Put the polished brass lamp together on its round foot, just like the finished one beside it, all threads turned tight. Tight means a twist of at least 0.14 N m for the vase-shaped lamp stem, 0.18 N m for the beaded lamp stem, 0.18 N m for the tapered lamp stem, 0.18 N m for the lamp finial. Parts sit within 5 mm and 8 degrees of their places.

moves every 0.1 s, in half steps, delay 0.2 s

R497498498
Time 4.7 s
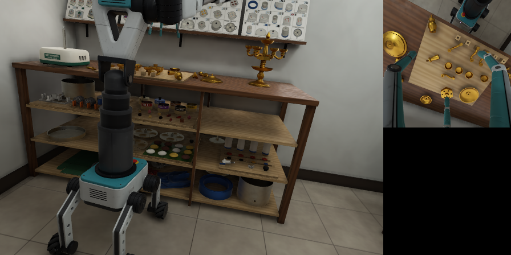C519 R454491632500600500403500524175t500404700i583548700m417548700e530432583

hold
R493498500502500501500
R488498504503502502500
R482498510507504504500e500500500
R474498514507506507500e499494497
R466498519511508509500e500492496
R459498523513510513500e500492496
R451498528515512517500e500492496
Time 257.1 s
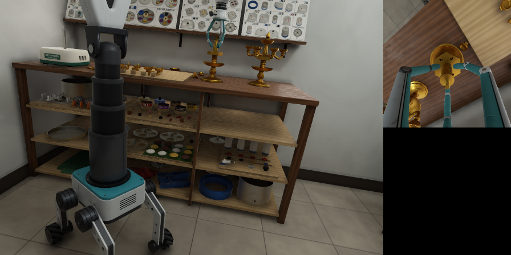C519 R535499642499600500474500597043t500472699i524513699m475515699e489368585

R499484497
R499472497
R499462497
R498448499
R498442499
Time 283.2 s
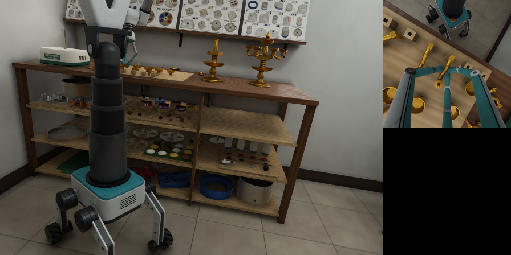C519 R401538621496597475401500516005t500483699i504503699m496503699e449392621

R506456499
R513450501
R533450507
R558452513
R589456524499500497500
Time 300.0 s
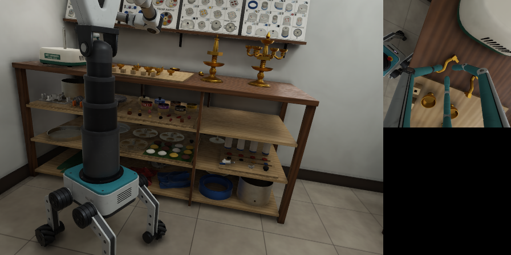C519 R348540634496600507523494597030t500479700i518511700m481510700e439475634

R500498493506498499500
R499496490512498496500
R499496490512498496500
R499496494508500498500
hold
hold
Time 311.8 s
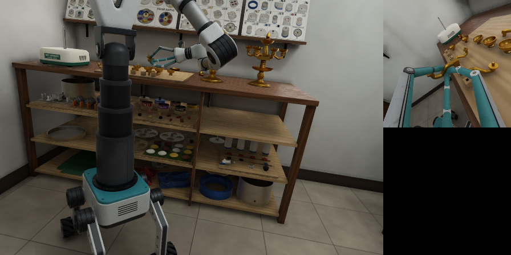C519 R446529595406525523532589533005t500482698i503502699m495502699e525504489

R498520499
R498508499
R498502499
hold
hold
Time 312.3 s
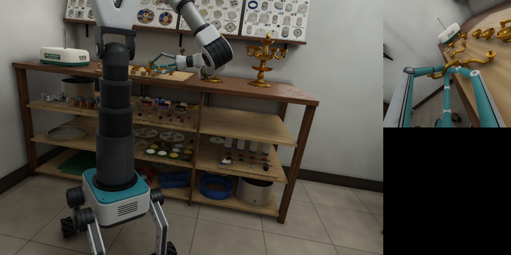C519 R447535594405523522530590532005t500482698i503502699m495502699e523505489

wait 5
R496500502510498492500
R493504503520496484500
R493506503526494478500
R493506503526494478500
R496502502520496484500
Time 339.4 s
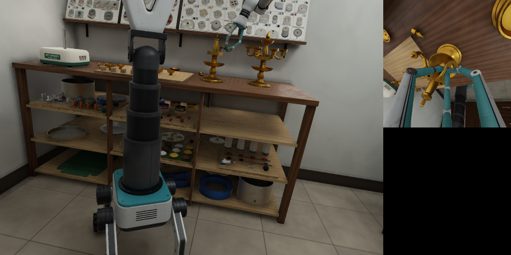C519 R553502646464593494540509409005t500484699i504502698m495503698e581421561

R504500493
R507498493499500497500
R502496497499500494500
R495496497497500493500
R493498496497500493500
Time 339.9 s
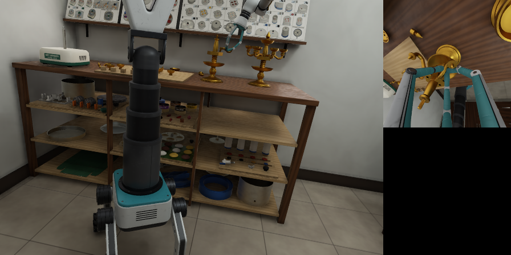C519 R554502646466594493540508409005t500484699i504502698m495502698e581420561

R493498493497500491500
R492498495496500488500
R491496496498500489500
hold
R496496495499500497500
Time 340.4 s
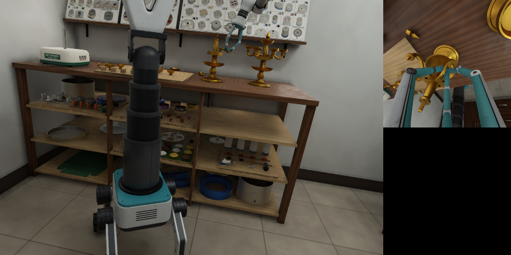C519 R554503646472596491540503408005t500484699i504502698m495502698e578416564

hold
hold
hold
hold
hold
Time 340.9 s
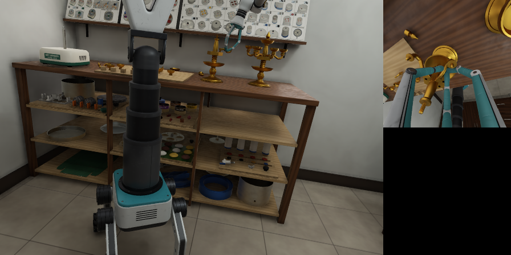C519 R553503646473596490540502408005t500484699i504502698m495502698e577416564

R496494495499500497500
R492490495496502483500
R486490496495502475500
R488494497495502478500
R492502495499502487500
R497506493
R497508493501500498500
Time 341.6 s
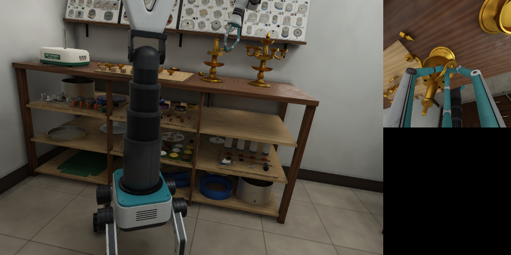C519 R553502646484598488539495408005t500484699i504502698m495502698e573410567

R496506495
R496504495m507485494
hold
hold
hold
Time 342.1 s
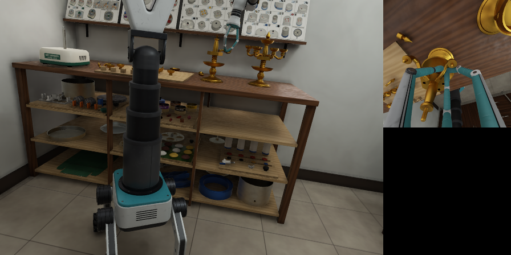C519 R553504646486598488539494408005t500484699i504502698m495502698e573410567

R498496496
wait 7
Ri488487493m509488495
Rt500511496i496492497m503493498
Rt500499500i501500500m499500500
R497496493i502500500m498500500
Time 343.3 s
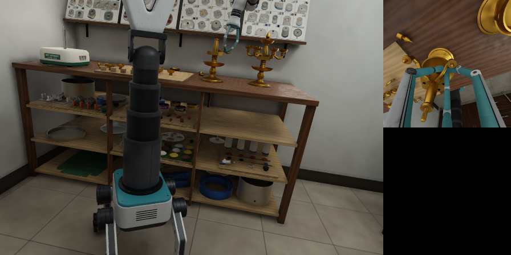C519 R553504646486598488539494408005t500484699i504502698m495503698e573410567

Rt500499500i502501500m497500500
R499498494t500498500i502501500m497500500
Rt500497500i503501500m497501500
Rt500491500i511507500m488507500
Ri511507501m490507501
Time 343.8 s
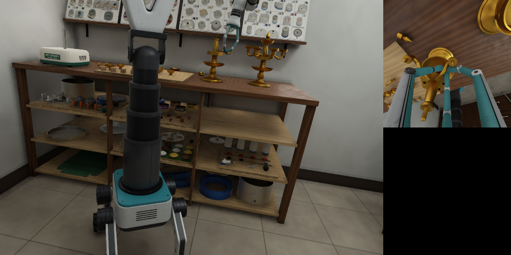C519 R552504646486598488539494408011t500480699i507503698m492504698e573410567

Rt500497500i509506501m492506501
Rt500502500
Rt500504500m499501500
R500494496t500503500i501501500
R500490496t500502500
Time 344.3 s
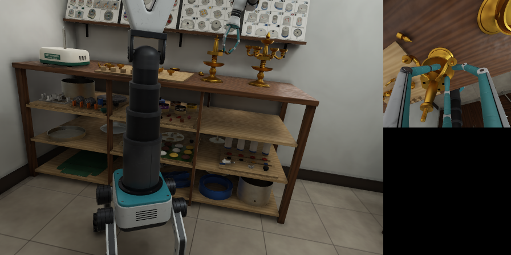C519 R553504646486598488539494408033t500475699i519510699m482511699e573410567

R501482498
R501474498
R503464499
R504454500
R506442502
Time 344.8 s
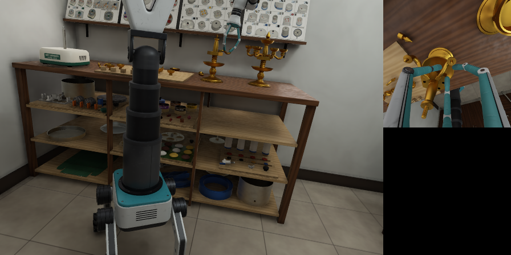C519 R553502646486598488539494408032t500477699i519511699m481511699e573409567

R501450484500494500500
R493474452500486500500
R484498425502478501500e550532449
R481508412502472504500e559552441
R478510412502468504500e556562443
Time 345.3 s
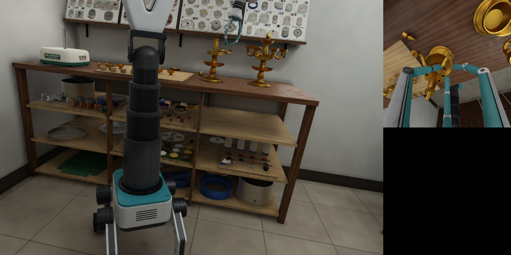C519 R553494641486598488545495411032t500477699i519511699m481511699e577408561

R477510414501464503500e542540446
R473512409500460504500e528500445
R474510400500456504500e517464444
R473512390500450507500e513452439
R467516377502438508500e513454432
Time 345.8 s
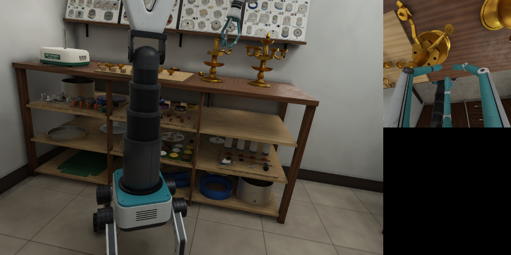C519 R548497622487598486568498427032t500477699i519511699m481511699e586412548

R459520364501424513500
R446522358503414514500
R432522361502410516500
R414524371503408518500
R400524381501406520500
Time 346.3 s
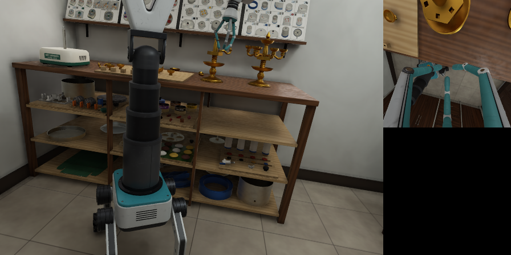C519 R539501596489598482595505468032t500477699i519511699m481511699e588403532

R386526396500406522500
R378524409500406522500
R370522428500410522500
R368522443500416522500
R369520456499424521500
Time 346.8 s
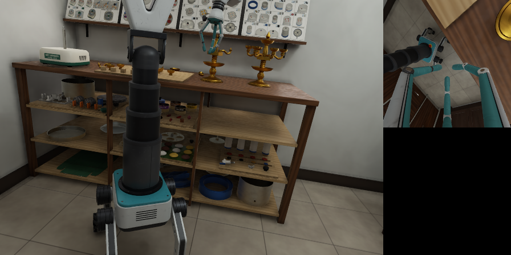C519 R513507571490596475587520544032t500477699i519511699m481511699e590414538

R375518465500432519500e446714617
R373516468500434519500e417688618
R363518469500434519500e387656620
R355522466500434519500e362636616
R357528468501440517500
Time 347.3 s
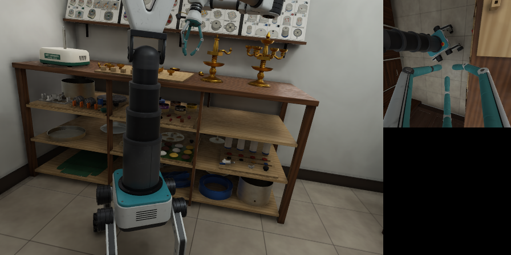C519 R485512564490595470548531582032t500477699i519511699m481511699e576458566

R377536469500452514500
R420548477501466513500
R461550487500478507500
R490534494501488506500
hold
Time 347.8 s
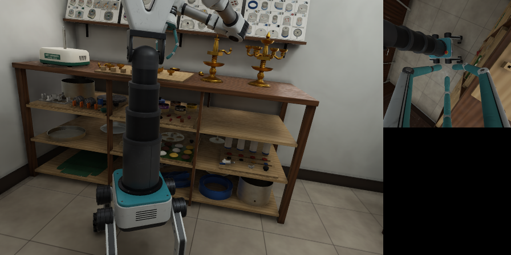C519 R462519559492594467515534593032t500477699i519511699m481511699e552478581

hold
hold
hold
hold
hold
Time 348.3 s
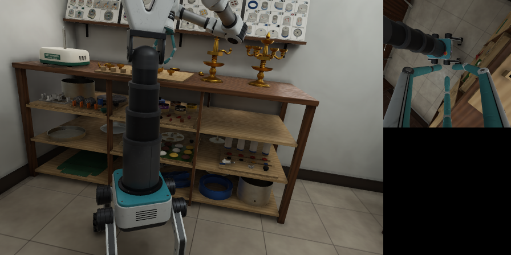C519 R462522559492594467511534594032t500477699i519511699m481511699e553479580

R497498498
hold
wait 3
B497502500
B489506500
B480512500
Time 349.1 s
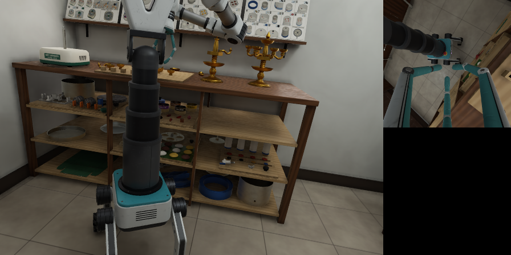C519 R462523559492594467511534593032t500477699i519511699m481511699e552479580

B471517500
B463522499
B456526499
B450529499
R498498496 B444531500
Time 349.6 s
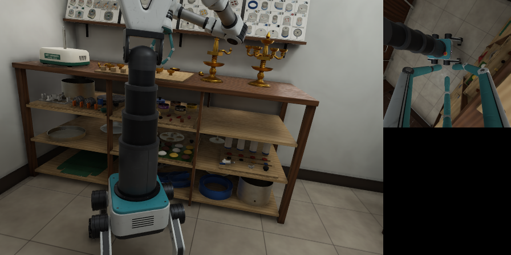C519 R459523540492594467511534593032t500477699i519511699m481511699e548479562

B441533500
B439534499
B439535499
B439535499
B442534499
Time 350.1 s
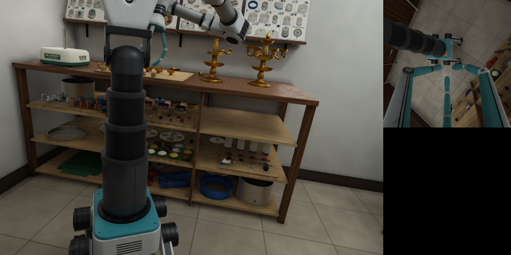C519 R454523509492594467512534593032t500477699i519511699m481511699e544479527

B445531499
B451528499
B457524500
B465520500
B473516500
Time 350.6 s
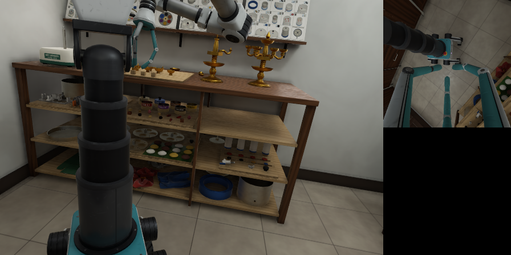C519 R449522476492594467512533594032t500477699i519511699m481511699e540479495

B482511499
B491505500
hold
hold
hold
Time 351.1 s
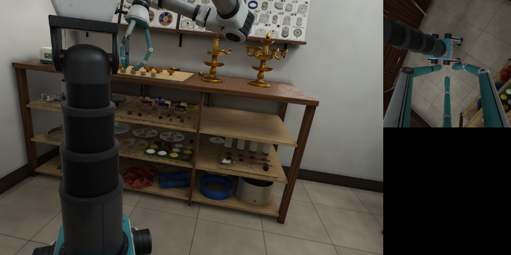C519 R447522464492594467512534593032t500477699i519511699m481511699e539479485

hold
hold
hold
hold
hold
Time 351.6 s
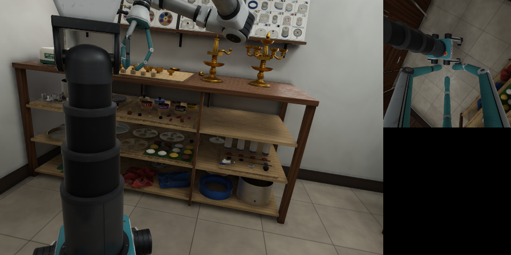C519 R448523465491594467512534593032t500477699i519511699m481511699e538479485

hold
R498498496
R491500492494506501500
R482502484487512501500
R470504473476522504500e508508488
R456502465466530504500e508512488
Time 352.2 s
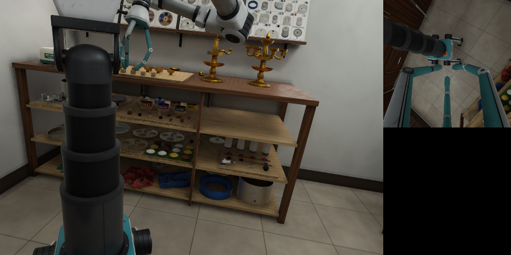C519 R446523464490593465514536592032t500477699i519511699m481511699e538480485

R442502460457540504500e507516485
R431500460448552503500e507524478
R419500463436562499500e508530472
R406498473427574496500e511534469
R397502491417584489500e508538465
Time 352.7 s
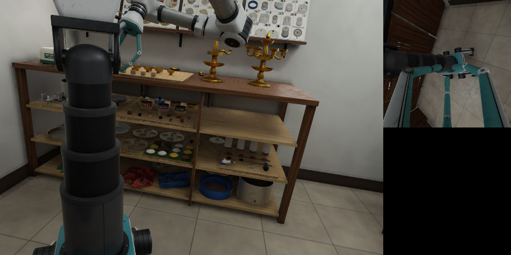C519 R433522454473577442539564566032t500477699i519511699m481511699e538485482

R390510515408594481500e509540460
R391528544399602473500e510544454
R396554576390610465500e511546450
R409592608385616457500e511546445
R433636633382620450500e511546443
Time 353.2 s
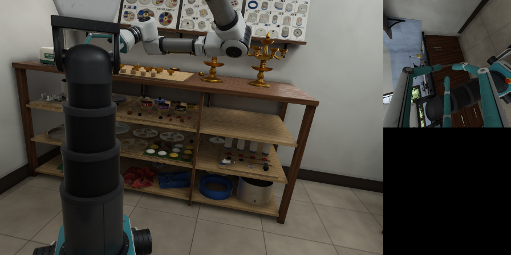C519 R407524459434536434566571473032t500477699i519511699m481511699e538494475

R465680647387620446500e510546440
R501714646399618447500e508544439
R533732638419614448500e505540441
R560732624443606449500e501536446
R577714609470594450500e496532455
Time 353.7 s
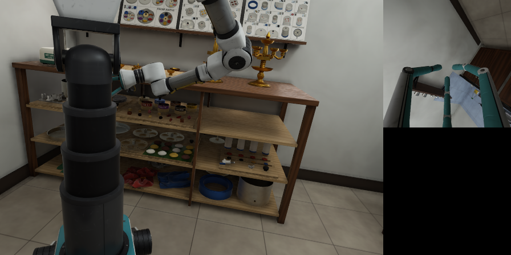C519 R400567497406534489507489401032t500477699i519511699m481511699e538504463

R580682597496576450500e490530463
R576644589519558448500
R567604584535542446500e481526481
R561568582543530444500e480522487
R557542574547520442500e478520490
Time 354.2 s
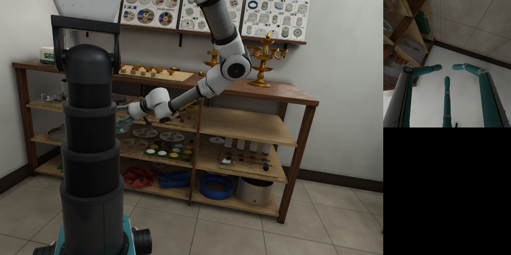C519 R417602519426561530458495409032t500477699i519511699m481511699e535511456

R556522569545514441500e475518494
R554510561541510443500e475516494
R552500552536508444500e477516495
R553494543531506448500e477514495
R549492534524506451500e479514496
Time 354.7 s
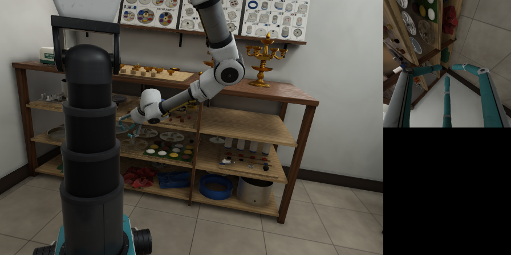C519 R432610535460571557457540419032t500477699i519511699m481511699e530514455

R546490525521506456500e482512495
R539490518515506462500e483512496
R533488512511504469500e487508499
R528490508509504475500
R520492506507504481500
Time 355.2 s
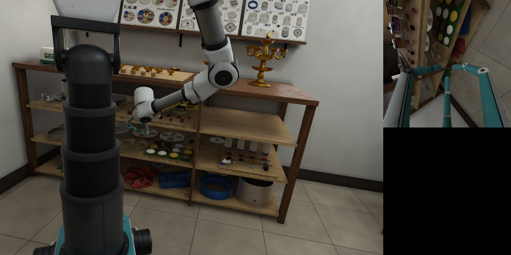C519 R444608541485572568471563428032t500477699i519511699m481511699e526517454

R511494502505502489500
R504494500
hold
hold
hold
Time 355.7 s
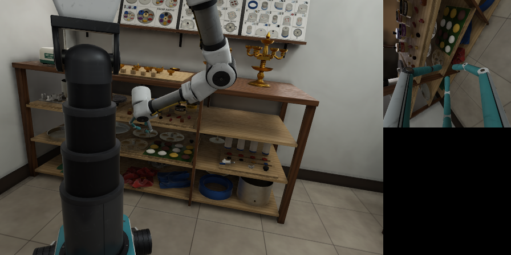C519 R447607543492571570475567430032t500477699i519511699m481511699e525517454

R499498497
R499504497
R499514497e499518494
R499528497498500499500e500534493
R499540497e502548494
R501548498e500554496
R501558498e498558496
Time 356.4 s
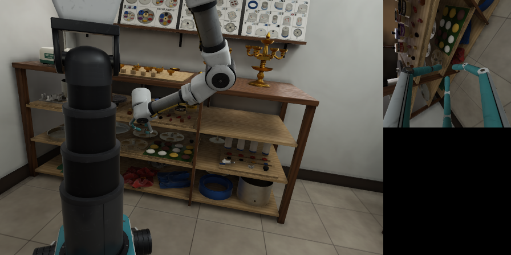C519 R447611542492571570475567430032t500477699i519511699m481511699e525522453

R499564497e496560495
R499560497e498558499
R499552497e502556501
R499550497e503554502
R499550497e502554501
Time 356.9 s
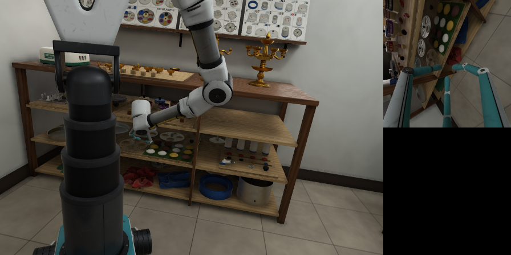C519 R448626542492571570476566429032t500477699i519511699m481511699e524535452

R499548497e502552501
R499550497e502552501
R501548498e503552502
R501550498e503554502
R501550498e503554502
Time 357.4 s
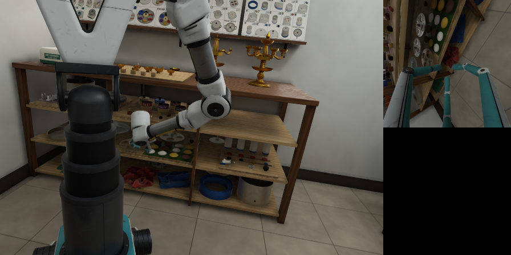C519 R448636541492571570476566429032t500477699i519511699m481511699e525547452

R499550497e502554501
R499546497500500500500e503552502
R498546499e502552504
R500546500e502552504
R500546500e502552504
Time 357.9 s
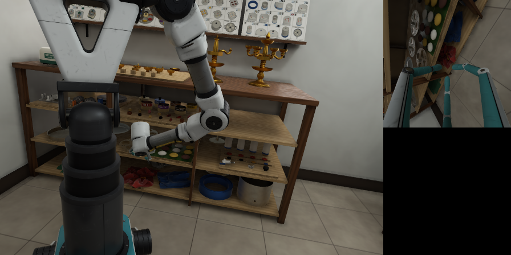C519 R448649541492572569475566429032t500477699i519511699m481511699e525558453

R500546500e502552501
R500546500e502552501
R499544502e502552501
R497534501e505550503
R498524503e507544504
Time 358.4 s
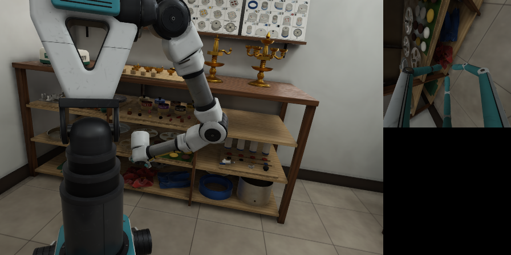C519 R448658542492572569475566429032t500477699i519511699m481511699e526570453

R498510503503500499500e504530500
hold
hold
hold
hold
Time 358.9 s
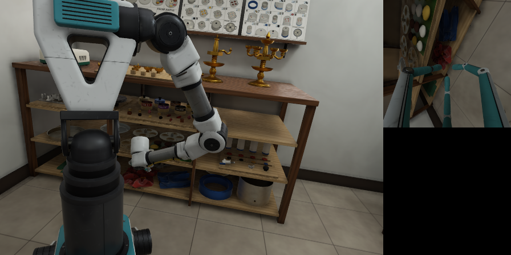C519 R447662543492571570476567430032t500477699i519511699m481511699e526576453

hold
hold
R499504497
R500516496e499516497
R502534494498500499500e499532494
R503552492e499548494
